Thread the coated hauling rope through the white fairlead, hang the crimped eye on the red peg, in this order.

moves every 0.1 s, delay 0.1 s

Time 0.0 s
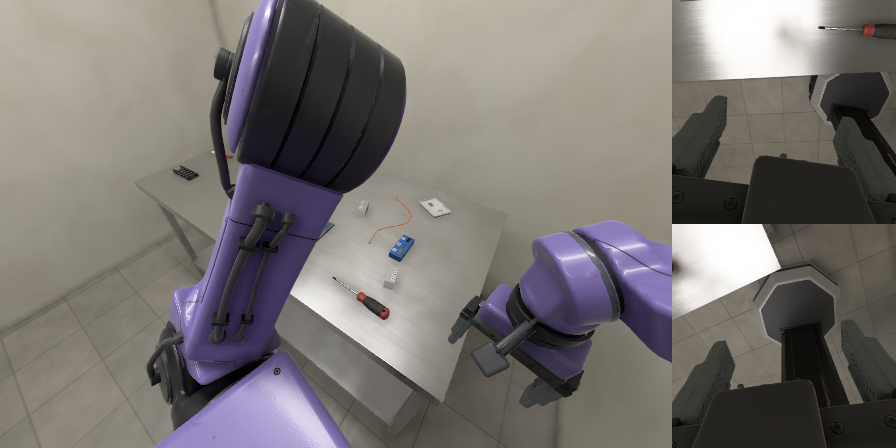C543 R556599282500600500565500424094e575514206 L476575371500600500565500424094e497512290

hold
B500500498
B500500493
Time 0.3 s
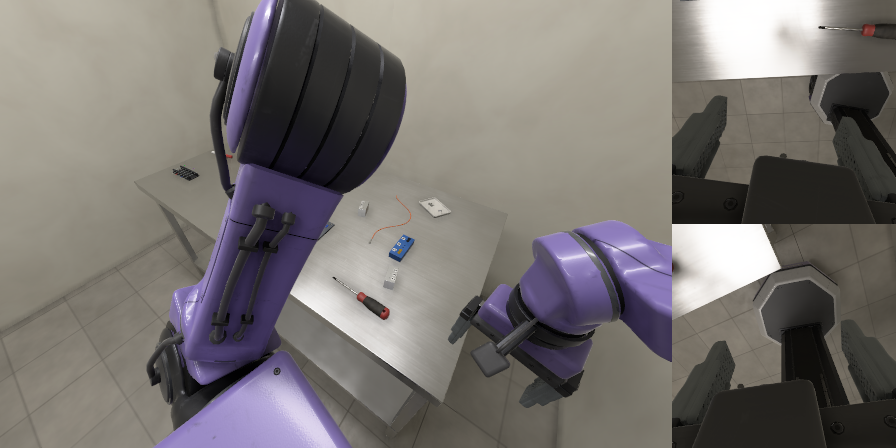C543 R556599282500600500564500424094e575514206 L476575371500600500565500424094e497512290

B500500485
B500500477
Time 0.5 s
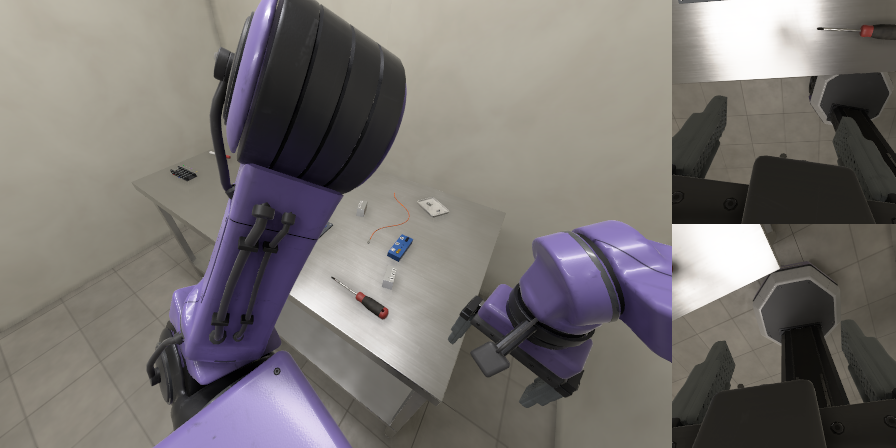C543 R556599282500600500564500424094e575514206 L477575371500600500565500424094e497512290

R501500499 B500500469
B500500463
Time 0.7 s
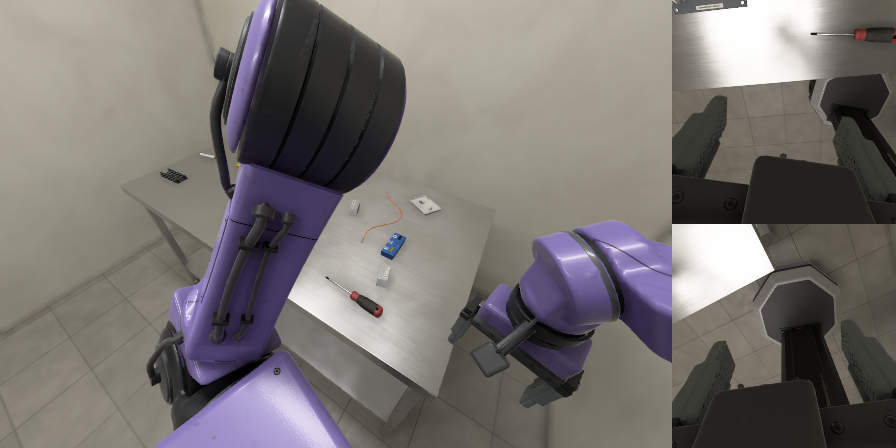C543 R556599282500600500565500424094e575514206 L477575371500600500565500424094e497512290

L502500500 B500500456
B500500450
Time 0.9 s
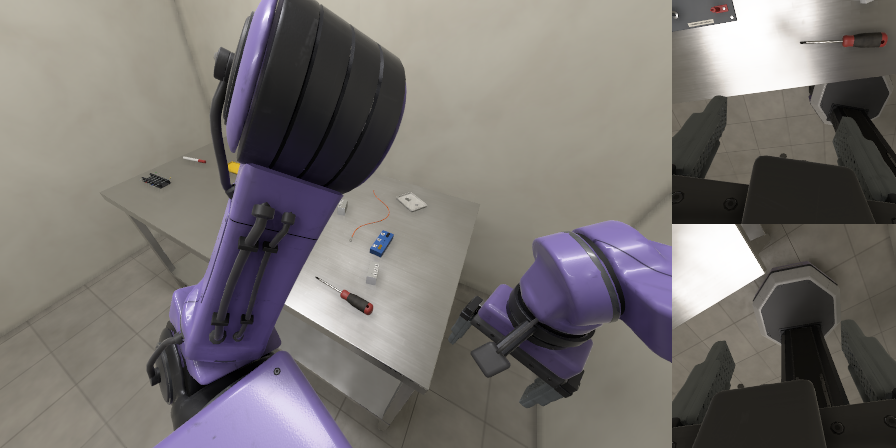C543 R556599282500600500565500424094e575514207 L477575371500600500565500424094e496512290

B500500444
L501499499 B500500439
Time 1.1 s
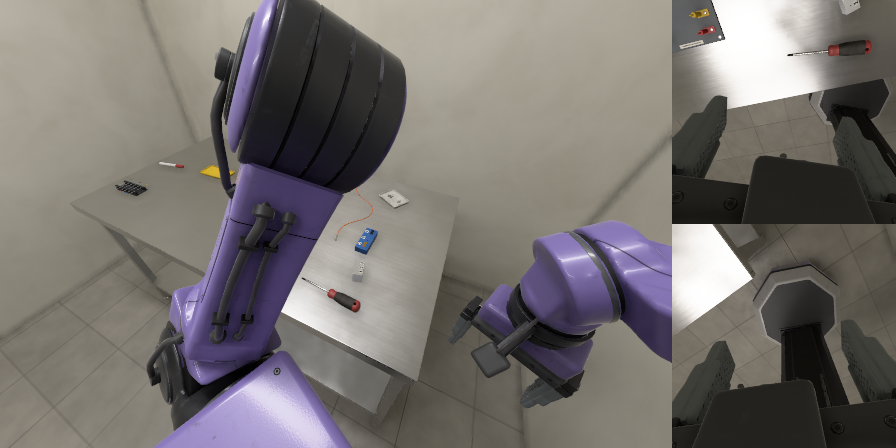C543 R556599282500600500565500424094e575514208 L477575371500600500565500424094e496512290

R501500499 B500500433
B500500428
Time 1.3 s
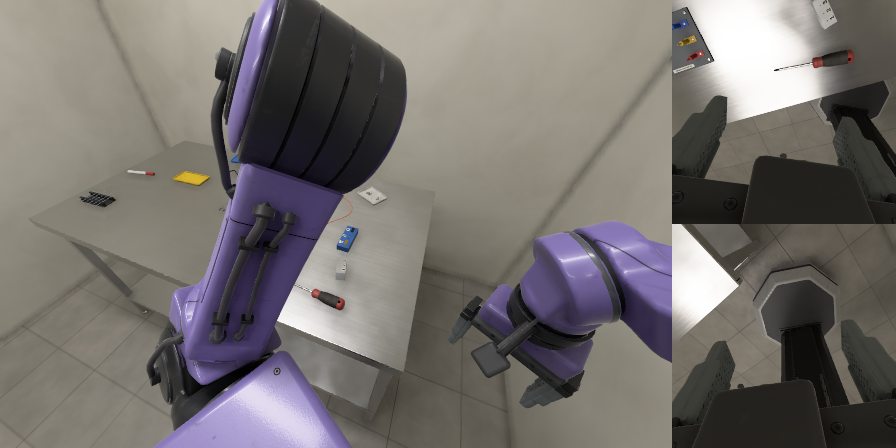C543 R556599282500600500565500424094e575514208 L477575371500600500565500424094e496512290

B500500425
B500500422
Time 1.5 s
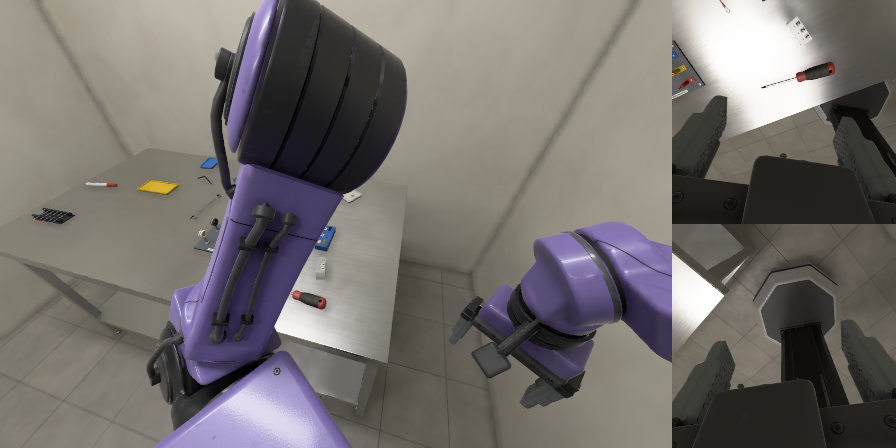C543 R556599282500600500564500424094e575514208 L477575371500600500565500424094e495512290

B500500419
L501500500 B500500417
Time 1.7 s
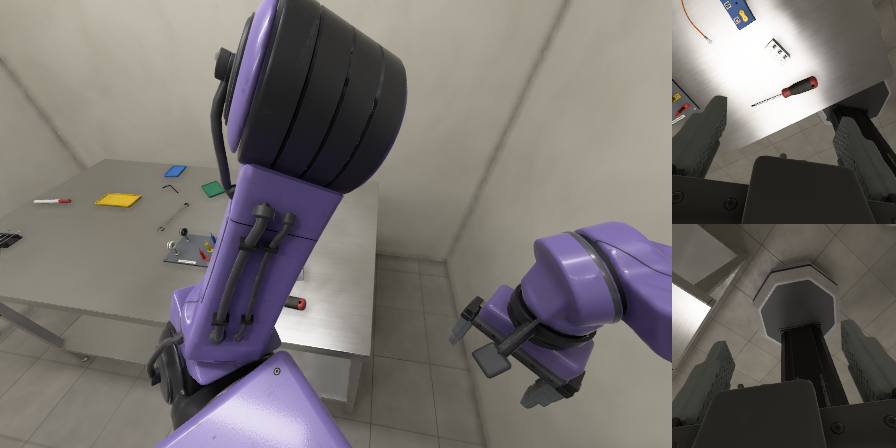C543 R556599282500600500565500424094e575514208 L477575371500600500565500424094e495512290

B500500415
B500500414
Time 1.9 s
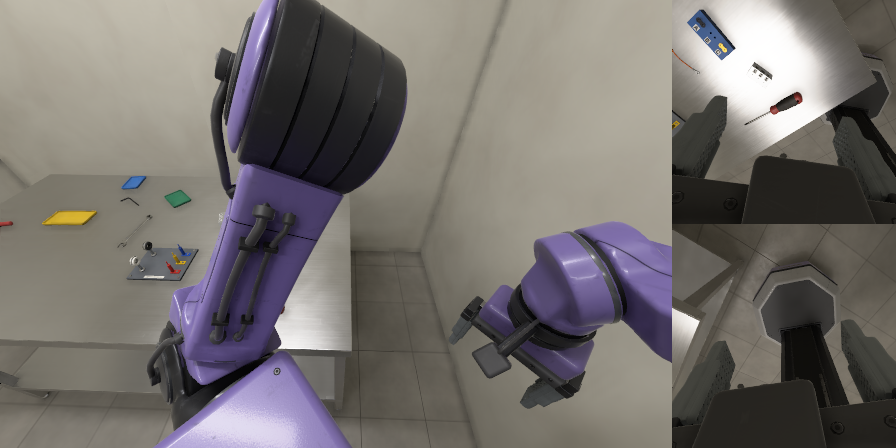C543 R556599282500600500565500424094e575514208 L477575371500600500565500424094e495512290

B500500414
B500500415
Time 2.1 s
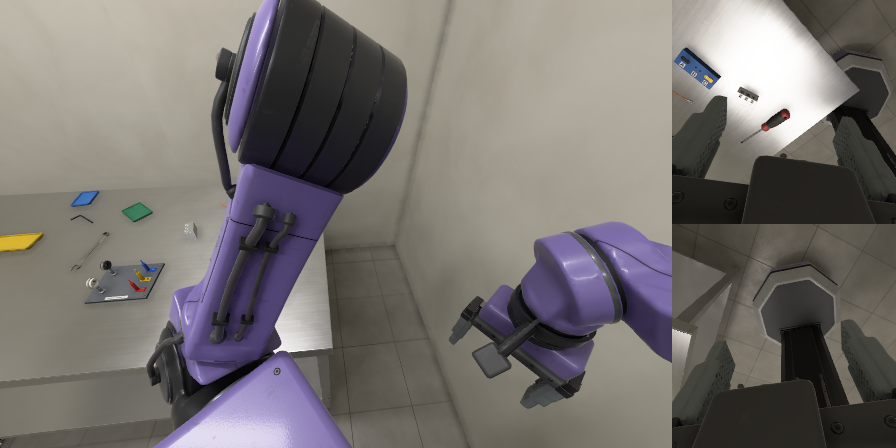C543 R556599282500600500565500424094e575514208 L477575371500600500565500424094e495513290

B500500416
B500500418
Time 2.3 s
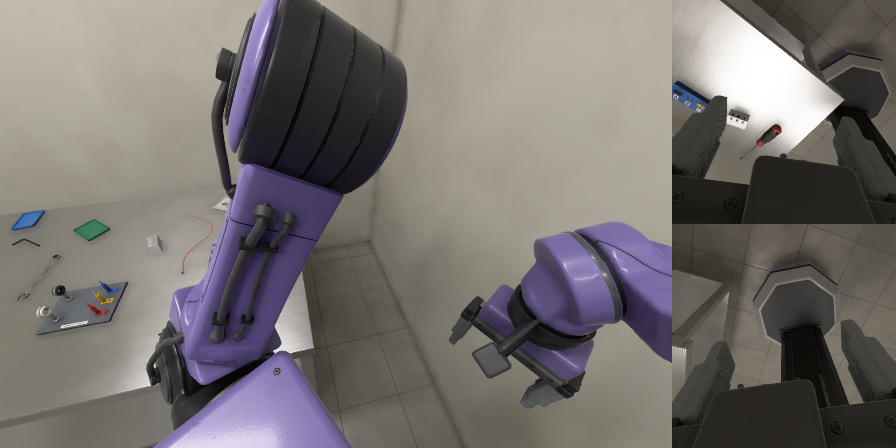C543 R556599282500600500565500424094e575514208 L477575371500600500565500424094e495513290

B500500421
B500500425
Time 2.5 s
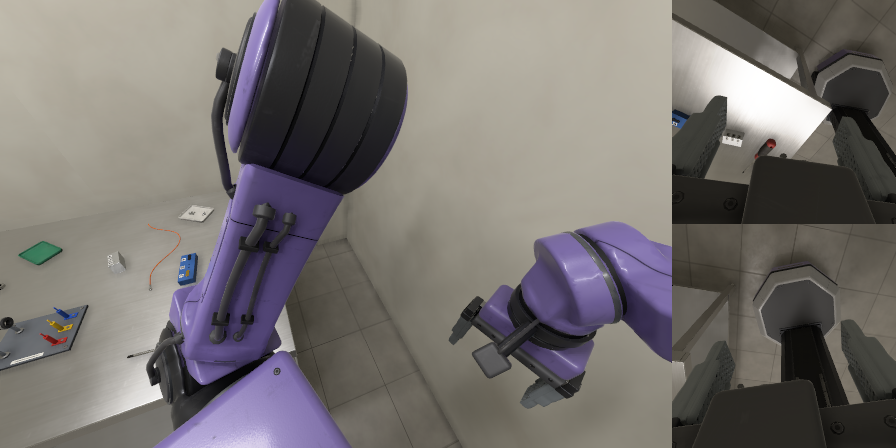C543 R556599282500600500565500424094e575514208 L477575371500600500565500424094e495513290

B500500429
B500500433
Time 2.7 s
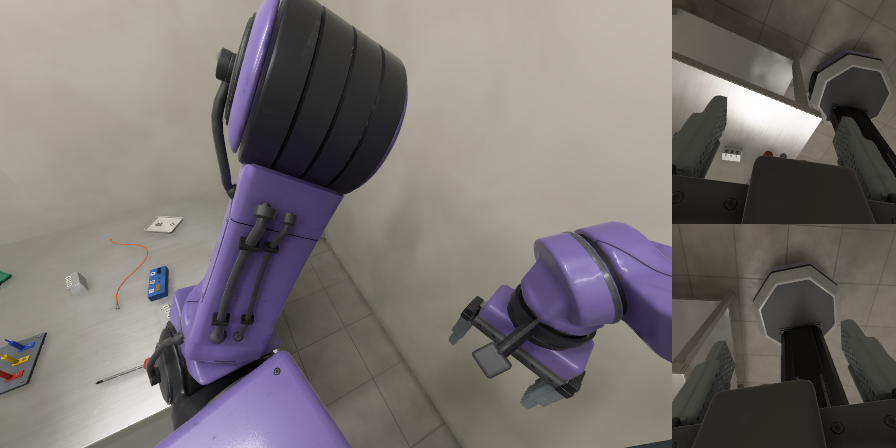C543 R556599282500600500565500424094e575514206 L477575371500600500565500424094e497513290

B500500437
L499500500 B500500443
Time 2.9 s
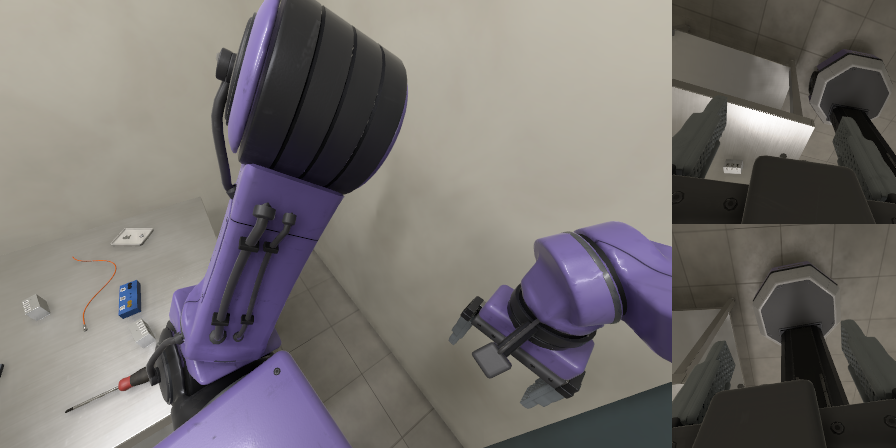C543 R556599282500600500565500424094e575514208 L477575371500600500565500424094e496513290

B500500449
L498500500 B500500456
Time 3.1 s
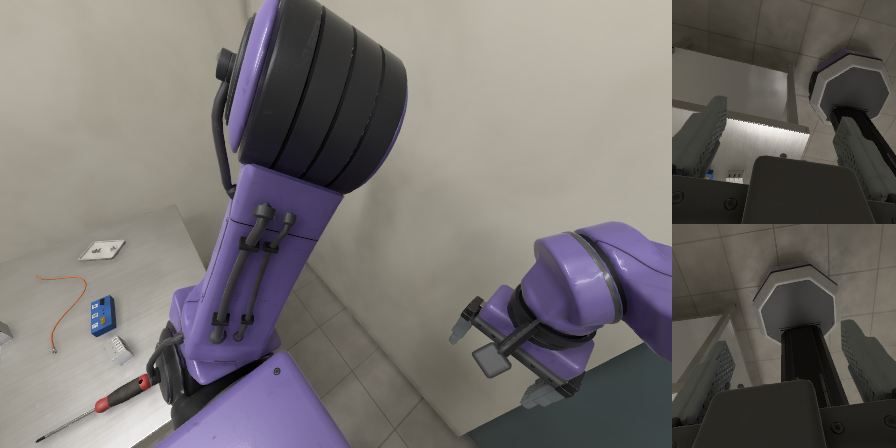C543 R556599282500600500565500424094e575514208 L477575371500600500565500424094e496513290

B500500462
R499500500 B500500469
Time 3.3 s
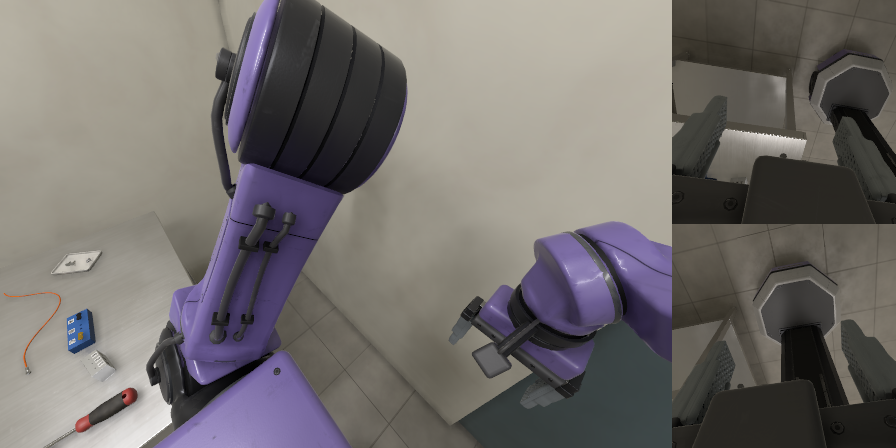C543 R556599282500600500565500424094e575514207 L477575371500600500565500424094e496513290

B500500476
L499500499 B500500484
